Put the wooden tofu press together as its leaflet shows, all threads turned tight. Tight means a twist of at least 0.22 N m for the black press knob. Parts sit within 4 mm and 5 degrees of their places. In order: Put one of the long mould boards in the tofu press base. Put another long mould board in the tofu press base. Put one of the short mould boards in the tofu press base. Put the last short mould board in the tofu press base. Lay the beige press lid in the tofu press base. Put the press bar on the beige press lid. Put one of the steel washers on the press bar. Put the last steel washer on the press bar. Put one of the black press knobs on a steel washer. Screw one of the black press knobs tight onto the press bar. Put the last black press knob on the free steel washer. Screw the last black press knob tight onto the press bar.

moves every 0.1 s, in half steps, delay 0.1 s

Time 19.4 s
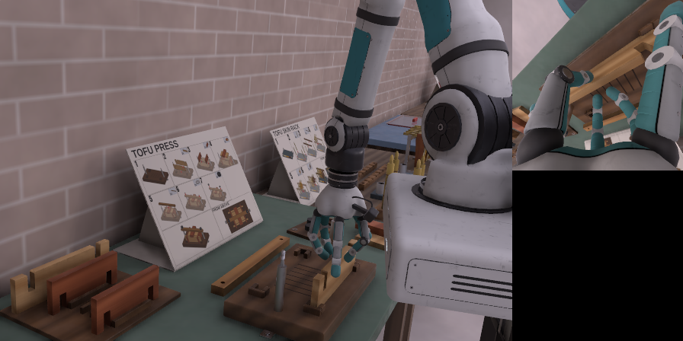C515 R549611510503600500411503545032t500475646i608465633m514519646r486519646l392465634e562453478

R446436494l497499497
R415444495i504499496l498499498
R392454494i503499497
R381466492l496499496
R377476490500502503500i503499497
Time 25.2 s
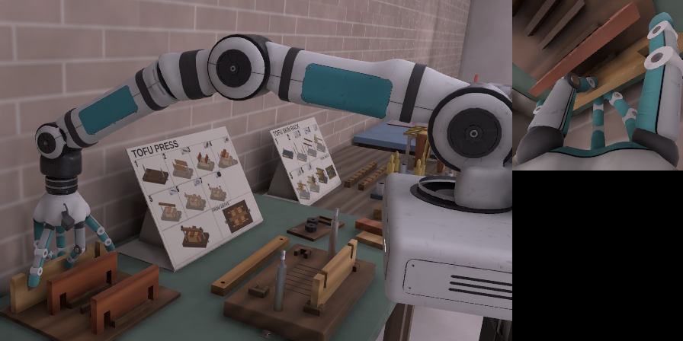C515 R411623501500600500412500548009t500488645i598468641m507511645r494511645l403469642e498517469

R503476500i495502503m489478483r511477483l504501502
R504454499i498501501l504501502
R508432501
R524420505i499500500
R546420509
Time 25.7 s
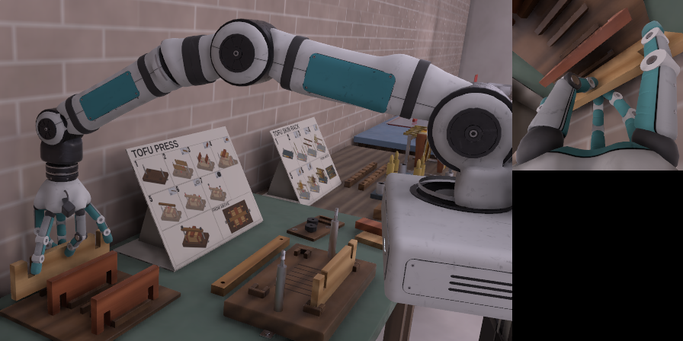C515 R411614501500600500412500548009t500488645i592470644m507511645r494511645l410471645e499510469

R571426513
R596436520500498500500i498501501m490477483r510477483
R614452524
R622466525
R624478524
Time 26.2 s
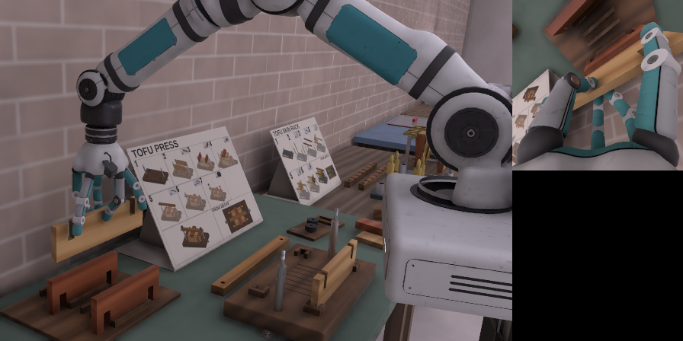C515 R435596506499600500412499548009t500488645i590471645m507511645r494511645l410471645e517477469

R625486526
R625494526
R626500524499498498500r509476483
R626504524
R625508526
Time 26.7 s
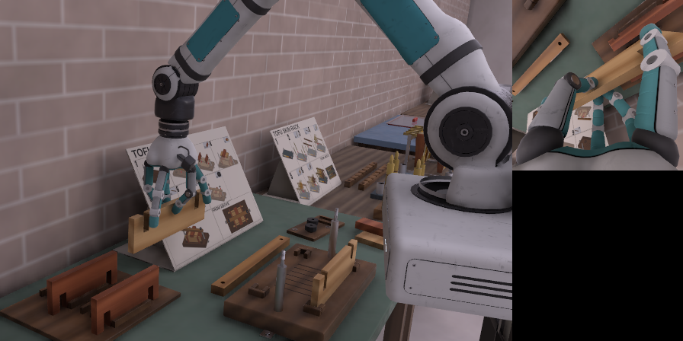C515 R466594512499600500412499547009t500488645i590471645m507511645r494511645l410471645e531464470

R625514526
R624520524m491477484r509476483
R622524522502498499500
R621530524
R612536522
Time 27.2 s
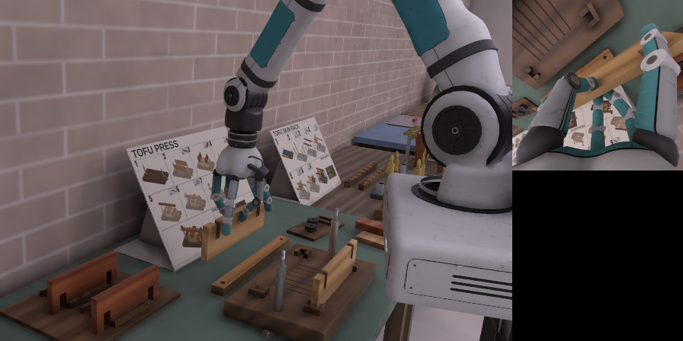C515 R503600519499600500411499546009t500487645i590471645m507511645r493511645l410471645e548456475

R598542520
R575542515
R546538509
R521528502
R507512500m492477484r508476484
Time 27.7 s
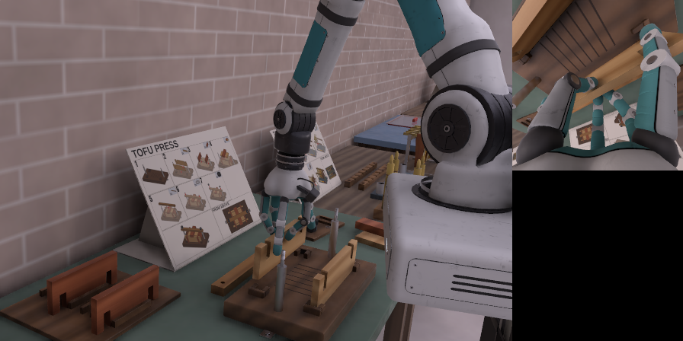C515 R523610523499600500411499546009t500487645i590471645m507511645r493511645l410471645e551458482

hold
hold
hold
hold
R500498500
R499500498
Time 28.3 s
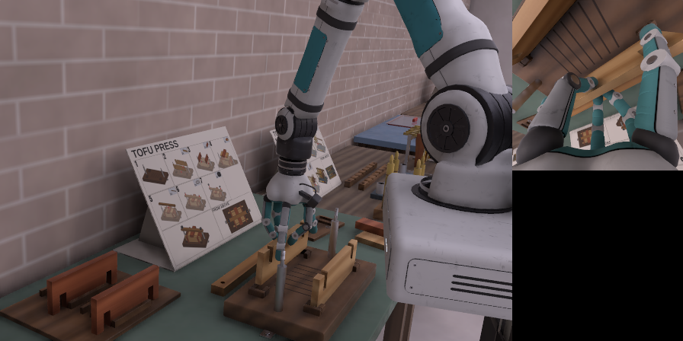C515 R523612523500600500411500546009t500487645i590471645m507511645r493511645l410471645e551459483

Rm493477484r507476483
hold
hold
R502500499497498500500
R503504500494498499500
R503506500
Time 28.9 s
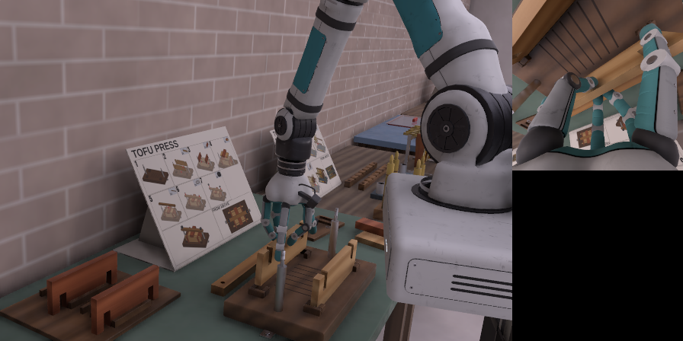C515 R523612523500600499411500545009t500487645i590471645m507510645r493510645l410471645e550460484

R503508500496500501500t500528478m494477485r506476484
R502508503
R505506506
R504504505
R503506500503500500500
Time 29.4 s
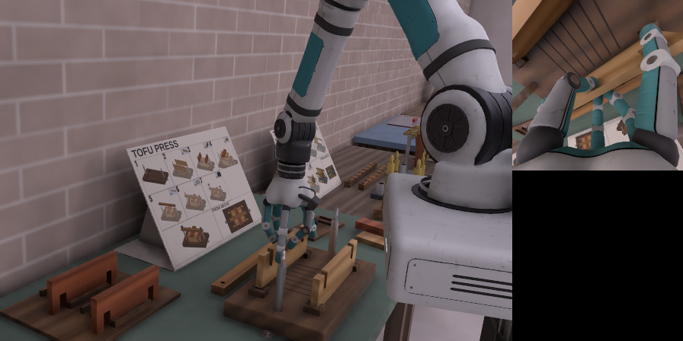C515 R524615524500600496411502545009t500487645i590471645m507510645r493510645l410471645e550462487

R500508497506500498500
R499508496
R499508496504500499500
R500506497
R500502497
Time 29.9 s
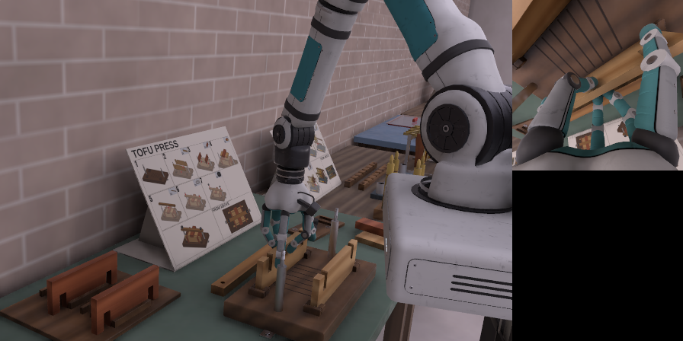C515 R523617523501600500411501545009t500487645i590471645m507510645r493510645l410471645e548463487

R502500499
Rm495477485r505476484
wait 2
Rt500520487m494486492r506485491
R502498499t500505497m499496498r501496498
Rt500499500m501500500r499500500
Rm501500500r499500500
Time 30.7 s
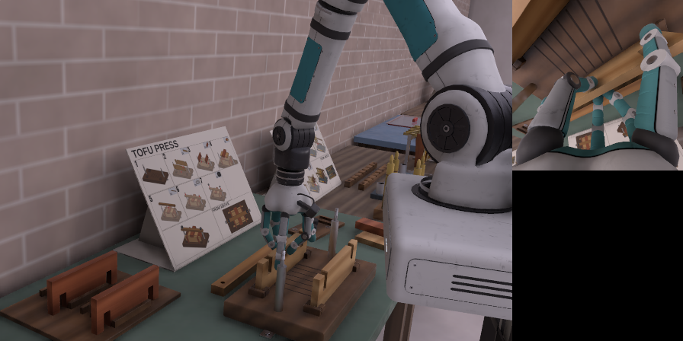C515 R523617523501600500411501545011t500486646i590471645m507511646r493511646l410471645e548463487

Rt500500499m501500500r499500500
Rt500500499m501501499r499501499
Rt500498499m502502499r498502499
Rt500498499m503503499r498503499
R502496499m502501500r498501500
R502484499t500496501i507498496m503504501r497504501l493498497
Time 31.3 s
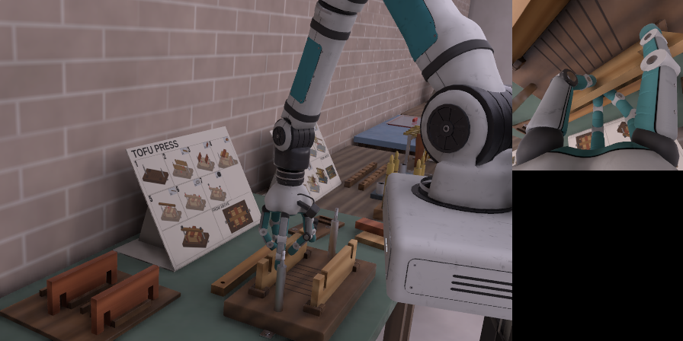C515 R523617523501600500411501545018t500482645i590471645m510514645r491514645l410471645e548463487

R502468499t500494501i513496492m504505501r495505501l487496492
R499454498t500494501i518494488m504505501r496506501l486495491
R494446495i515495490m503504501r497504501l488496492
R475446483i511496491l489496491
R453452470i506498495l492497493
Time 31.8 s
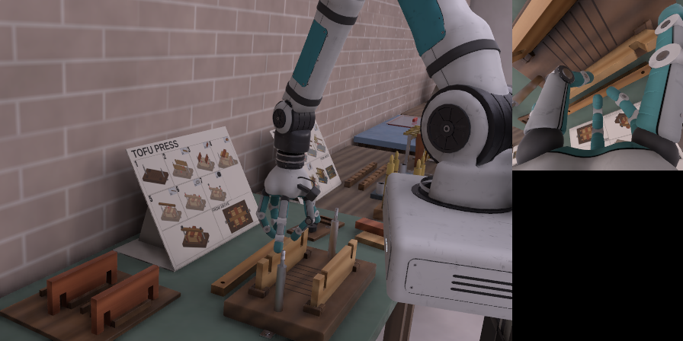C515 R522607523501600500411500545032t500476646i608465633m514519646r486519646l394466635e551458481

R426464455i503499497l495499495
R406474445500502500500i502499498l498500498
R394482439i504499496
R390490437498502501500
R391498435l497499497
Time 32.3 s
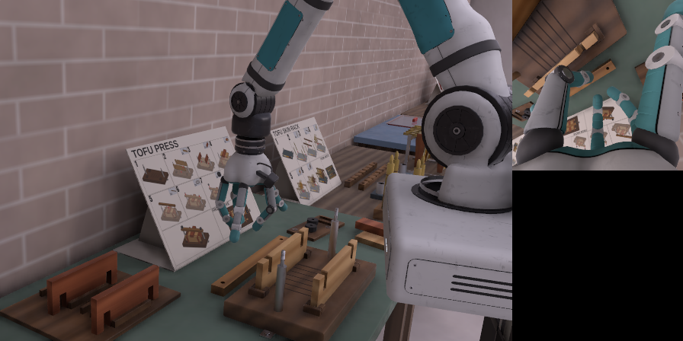C515 R495599507501600501411501547032t500476646i610464632m515520646r486520646l394466635e543456469

R393504437i502499497
R391510438500502503500
R393516437
R395524438i502499498
R398530441
